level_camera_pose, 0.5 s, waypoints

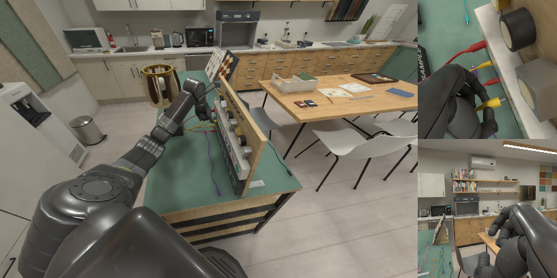R 496 157 50, -43 49 76, 44 -62 65, 15, tips 17 25 107, 17 68 108, 6 43 75, -10 40 66, -22 39 60. L 17 445 583, 42 85 -32, 18 -42 -89, 1, tips 18 -35 106, 19 -56 108, 6 -45 62, -10 -43 55, -22 -42 51. Base. Head 35 44. Camera 609, 0 69 72, 100 0 0
R624539263457549576544438565015t500500500i500500500m500500500r500500500l500500500 L504611396542585468518458411001t500500500i500500500m500500500r500500500l500500500 B500500500 E500500

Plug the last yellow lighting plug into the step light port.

R624539262457549576544438565015m500500501l500500499 L507611396542585468518458411000t501486493i503513491r500499500
